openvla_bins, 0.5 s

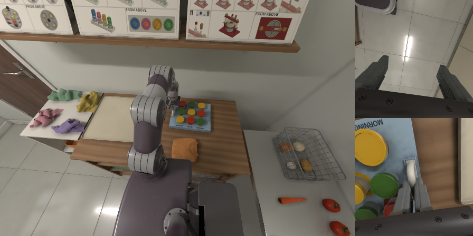R -28 -71 947, 0 53 85, -99 -12 8, 11. L -411 748 288, 0 54 84, -7 84 -54, 94. Base. Head -86 57. Camera 838, 0 -54 -84

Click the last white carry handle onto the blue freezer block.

127 117 111 128 126 127 58 128 128 128 128 128 128 255 128 128 128 128 128
